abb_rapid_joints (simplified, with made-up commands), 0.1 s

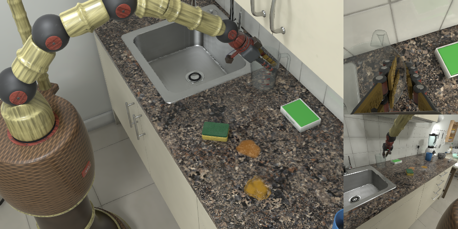R joints -38 44 24 59 -14 13 22, 762 557 1035, 54 35 -76, 50 -87 -5, 15. Torso joints 327. Camera 973 -871 2252, -29 64 -71, 94 34 -8
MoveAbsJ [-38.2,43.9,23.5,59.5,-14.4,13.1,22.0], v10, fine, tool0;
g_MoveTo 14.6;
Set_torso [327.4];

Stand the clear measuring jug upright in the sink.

MoveAbsJ [-38.6,42.0,23.7,60.4,-15.1,13.8,23.0], v80, fine, tool0;
g_MoveTo 0.2;
